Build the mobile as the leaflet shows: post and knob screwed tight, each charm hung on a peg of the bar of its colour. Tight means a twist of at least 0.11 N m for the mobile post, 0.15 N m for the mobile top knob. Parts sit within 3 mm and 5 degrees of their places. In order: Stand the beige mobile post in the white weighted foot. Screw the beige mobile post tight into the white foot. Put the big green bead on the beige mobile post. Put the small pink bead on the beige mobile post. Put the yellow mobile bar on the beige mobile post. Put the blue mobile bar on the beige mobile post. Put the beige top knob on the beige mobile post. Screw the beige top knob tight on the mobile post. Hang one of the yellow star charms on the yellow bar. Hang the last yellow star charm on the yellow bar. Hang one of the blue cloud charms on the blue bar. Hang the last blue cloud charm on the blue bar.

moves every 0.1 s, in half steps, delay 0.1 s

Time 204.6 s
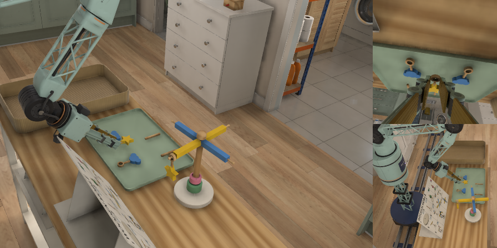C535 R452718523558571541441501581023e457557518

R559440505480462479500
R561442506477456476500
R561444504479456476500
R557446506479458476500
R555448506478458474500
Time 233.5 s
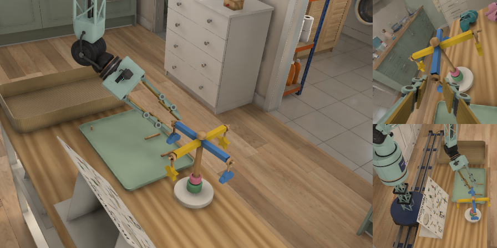C535 R503679504578558478441558444040e435511521

hold
R479474507
R458446513
R450422513
R459416510
R469422509
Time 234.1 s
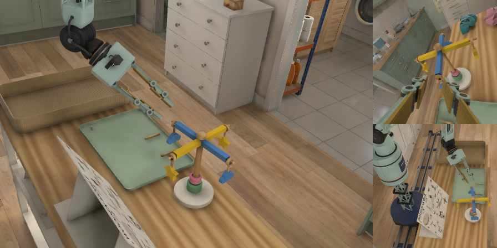C535 R494666506579558479442559443040e426501522

R475434507
R485456505
R492474503
R496488501
hold
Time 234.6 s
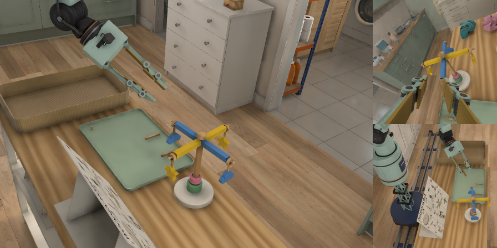C535 R489652508578558479441558444040e414486519

hold
hold
hold
hold
hold
